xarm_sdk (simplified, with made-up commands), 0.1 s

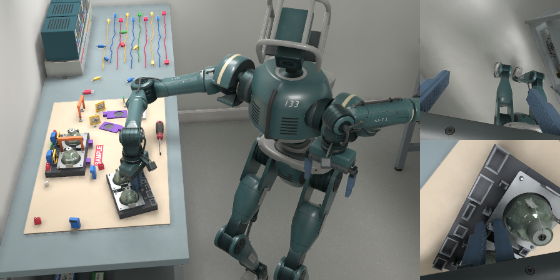R 474 -309 51, 0 0 -100, 98 18 0, 12. L 365 316 323, 0 0 -100, 0 -100 0, 110. Base. Camera 1443 740 1339, -63 -48 -61, -60 80 -1
right.set_servo_cartesian([474.3, -309.2, 50.7, -179.9, 0.2, 100.4])
right.set_gripper_position(92)
left.set_servo_cartesian([365.5, 316.0, 323.2, 180.0, 0.0, 0.1])
left.set_gripper_position(850)
base.move(0.0, 0.0, 0.0)

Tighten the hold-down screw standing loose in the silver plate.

right.set_servo_cartesian([474.2, -309.4, 50.7, -179.9, 0.2, 128.9])
left.set_servo_cartesian([365.5, 315.9, 323.6, 180.0, 0.0, 0.1])
base.move(0.0, -0.1, 0.0)
